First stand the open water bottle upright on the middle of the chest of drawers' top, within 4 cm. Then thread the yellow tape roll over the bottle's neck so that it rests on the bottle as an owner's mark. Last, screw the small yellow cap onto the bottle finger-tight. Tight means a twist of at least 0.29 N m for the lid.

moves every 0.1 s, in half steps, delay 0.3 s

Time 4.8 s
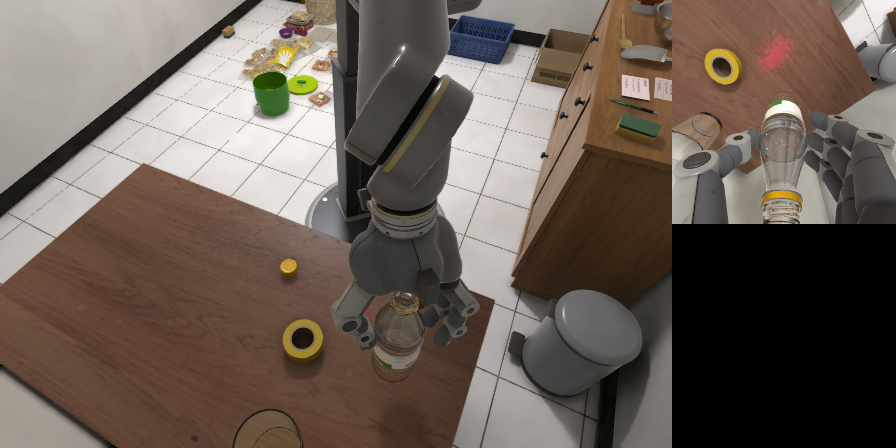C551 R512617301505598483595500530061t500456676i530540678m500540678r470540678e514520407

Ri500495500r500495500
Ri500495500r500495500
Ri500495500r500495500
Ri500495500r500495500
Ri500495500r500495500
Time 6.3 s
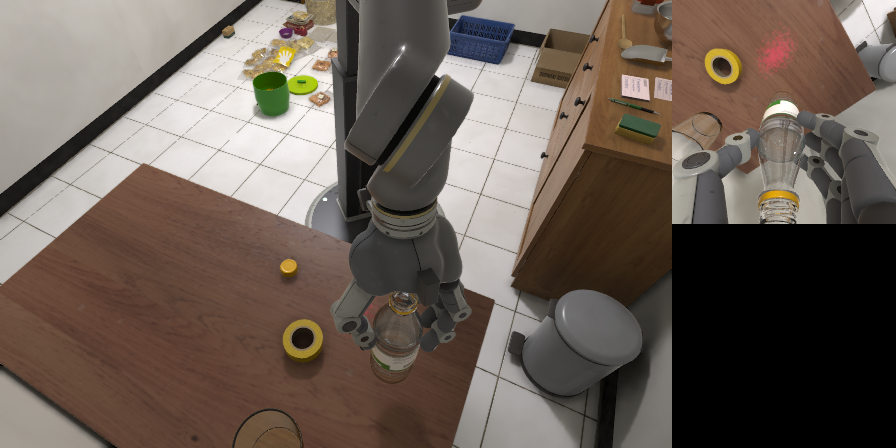C551 R512617301505598483595500530057t500456676i530525678m500536678r470523678e514520407

Rm500495499
R500494500
R500486500
R493470502
R484454507
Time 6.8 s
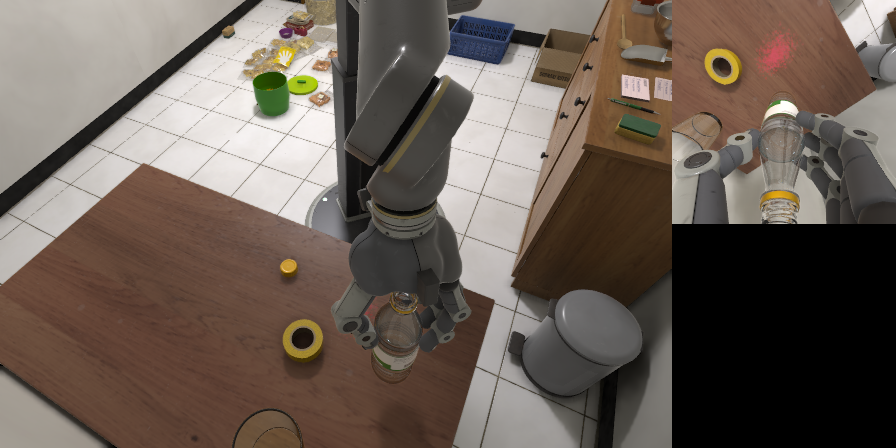C551 R512617301505598483595500530054t500458676i530524678m500535677r470522678e514520407

R460446516t500512497i500492498m500495499r500493498
R437452525
R416464534500502500500
R408476537
R404484539500502500500
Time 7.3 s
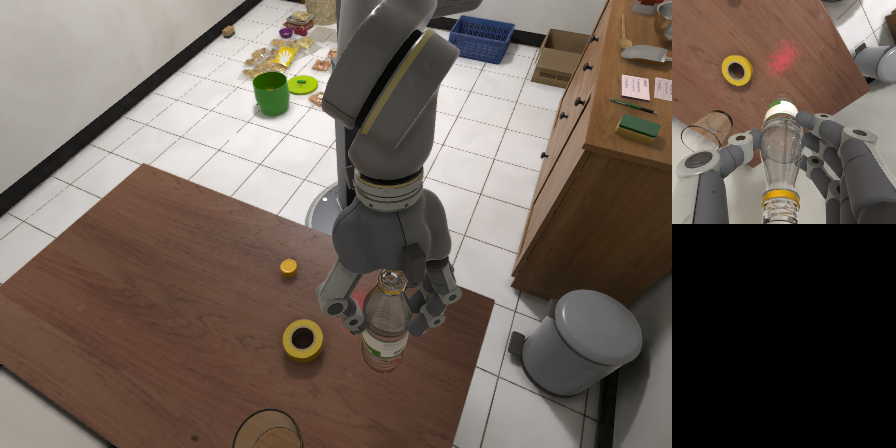C551 R506608303505598483595500530052t500459676i530523678m500535677r470522678e512515409

R402490540
R402494540502502501500
R402496540
R402500540500502500500
R402504540
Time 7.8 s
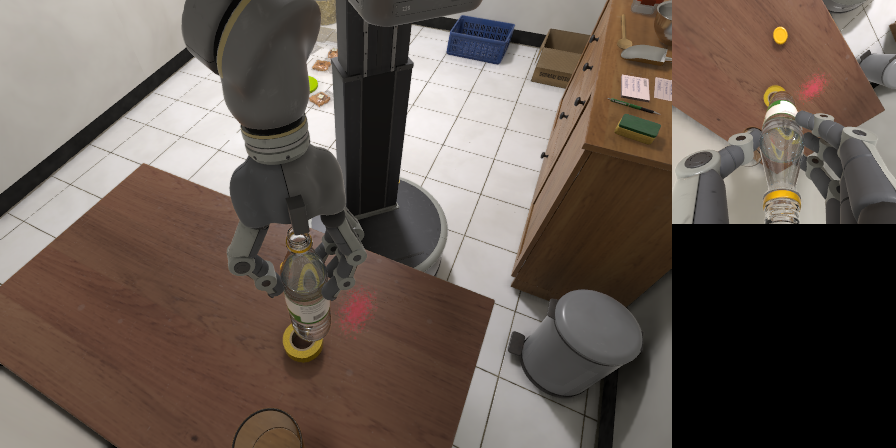C551 R481603314505598483596500529052t500459675i530523678m500534677r470521678e500508417

R405510537500502500500
R412516535502502501500
R428524528502502501500
R448530521
R471530512
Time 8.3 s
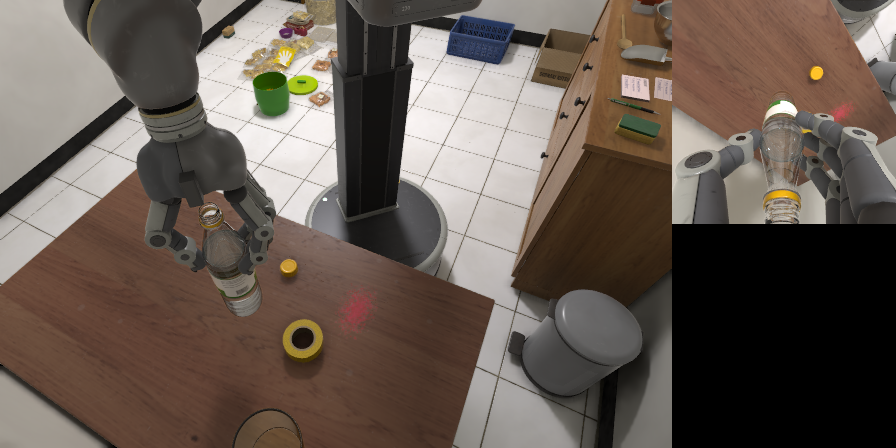C551 R454605324505598483596500527052t500460675i530523678m500534677r470521678e488508423

R490524505
R500512503
hold
hold
R500496500
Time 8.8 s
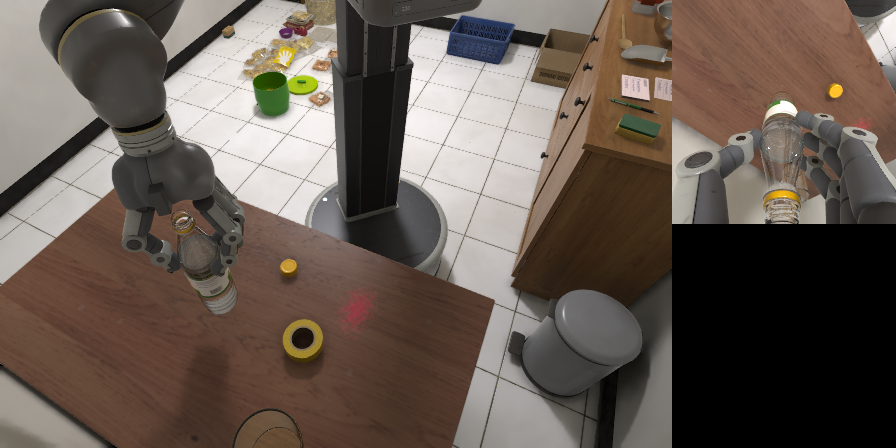C551 R444613328505599484596500527051t500460675i530523678m500534677r470521678e481513424

hold
hold
R502498501
R500502503
R502508501
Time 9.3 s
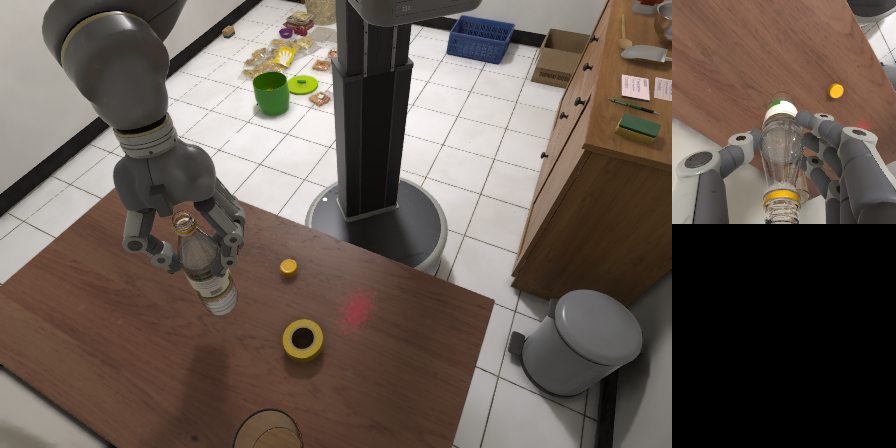C551 R444613328504599484596500527051t500460675i530523678m500534677r470521678e481513424

R500512500498500499500
R500512500
R499508502
R502504501
hold
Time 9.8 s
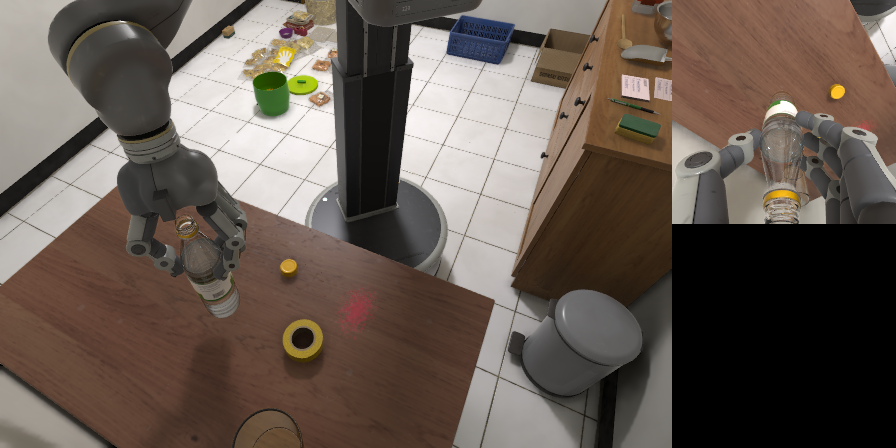C551 R444616328505598483596500527051t500460675i530523678m500534677r470521678e481514423

hold
hold
R500502500t500510499i500495499m500496500r500496499
Rt500499503i500506502m500505503r500506502
Rt500480507i500549505m500520505r500550505
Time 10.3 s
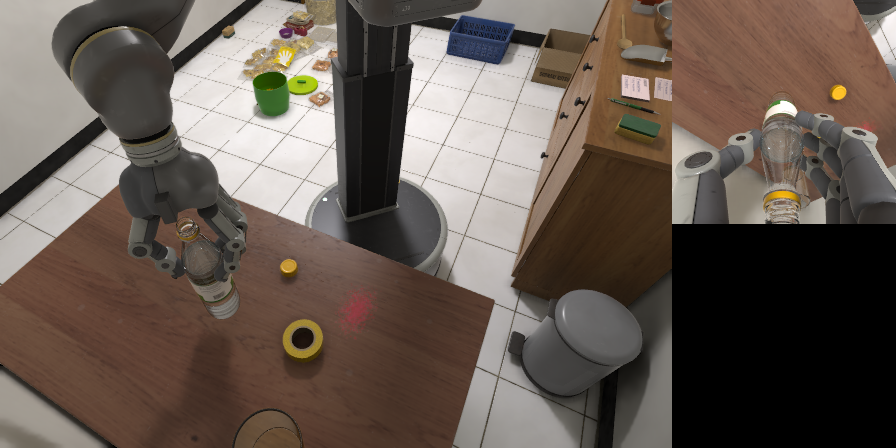C551 R444617328505598483596500527051t500460675i530523678m500534677r470521678e481514423

Rt500459504i500583492m500543503r500584492
Rt500456499i500586476m500544499r500586478
Rt500468495m500531496r500555475
Rt500482495i500524484m500518496
Rt500491496i500509493r500510491
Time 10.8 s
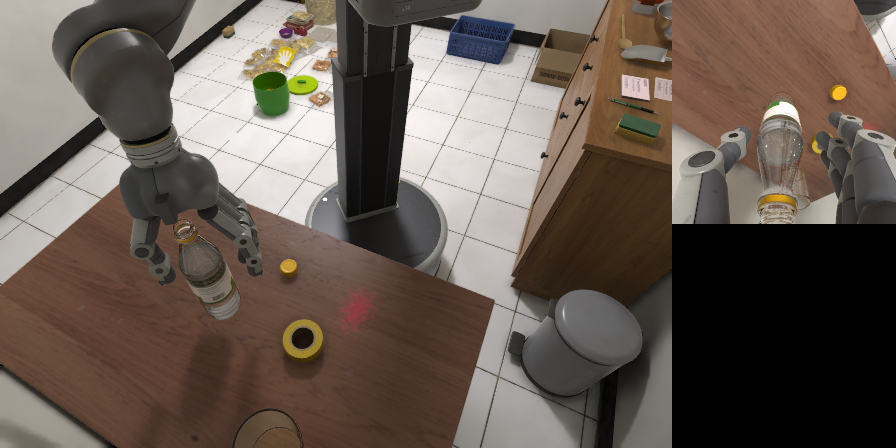C551 R444617328505598483596500527108t500433682i530585680m500565683r470584680e481515423

Rt500494498i500504496r500505496
Ri500502498
R502496501t500503499m500495499
R502484501t500512500m500488500
R500464500
